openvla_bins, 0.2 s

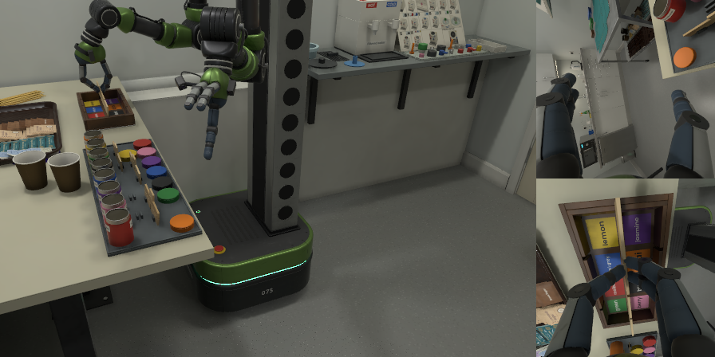R -547 -294 1458, 5 83 55, 91 -27 33, 0, tips 0 -8 144, 12 7 146, -12 7 146. L -128 -95 875, -15 83 -54, 4 55 83, 126, tips 0 75 145, 12 -74 147, -12 -74 147. Base. Camera 1306, 3 -87 -50

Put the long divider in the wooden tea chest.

129 128 129 128 128 128 0 128 128 128 128 128 128 128 128 128 128 128 128 128 128 128 255 128 128 128 128 128 128 128 128 128 128 128 128
